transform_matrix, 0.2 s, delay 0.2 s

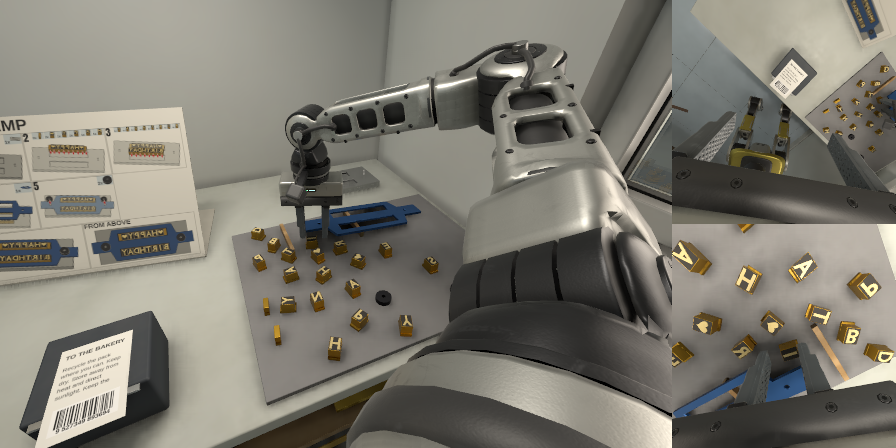R 409 -442 918, 1 0 -100, 80 60 0, 33. L 402 -42 1276, 0 0 -100, 0 -100 0, 110. Base. Head -55 35. Camera 91 -72 1278, 47 -67 -58, -82 -58 0
right matrix: -0.599 0.801 0.006 0.409 0.801 0.599 0.000 -0.442 -0.004 0.005 -1.000 0.918; gripper: 0.033
left matrix: 1.000 0.000 0.000 0.402 0.000 -1.000 -0.001 -0.042 0.000 0.001 -1.000 1.276; gripper: 0.110
base: 0.000 0.000 0.000
head: -0.953 0.615

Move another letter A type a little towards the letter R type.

right matrix: -0.011 1.000 -0.001 0.331 1.000 0.011 0.001 -0.410 0.001 -0.001 -1.000 0.922
